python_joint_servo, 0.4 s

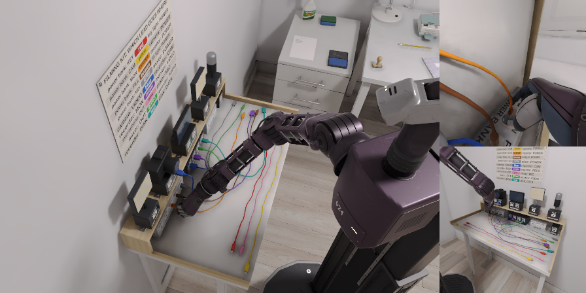R joints -1 50 -31 73 3 -2 -22, 441 -408 820, 58 -54 -62, 56 81 -19, 11, tips 12 23 104, 13 56 105, 6 36 60, -9 34 54, -18 33 49. Torso joints 824. Base. Camera 555 293 2048, -22 -58 -78, -93 36 0
arm.servo_j([-0.017, 0.881, -0.547, 1.266, 0.049, -0.036, -0.391])
arm.gripper.move(0.011)
arm.move_thumb(0.012, 0.023, 0.104)
arm.move_index(0.013, 0.056, 0.105)
arm.move_middle(0.006, 0.036, 0.060)
arm.move_ring(-0.009, 0.034, 0.054)
arm.move_little(-0.018, 0.033, 0.049)
torso.move(0.824)
base.move(0.000, 0.000, 0.000)

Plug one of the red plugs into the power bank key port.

arm.servo_j([-0.163, 0.923, -0.426, 1.480, 0.034, -0.152, -0.380])
arm.gripper.move(0.010)
arm.move_thumb(0.012, 0.023, 0.105)
arm.move_index(0.012, 0.055, 0.106)
arm.move_middle(0.005, 0.036, 0.062)
arm.move_ring(-0.008, 0.034, 0.055)
arm.move_little(-0.018, 0.033, 0.050)
base.move(0.000, 0.000, 0.001)
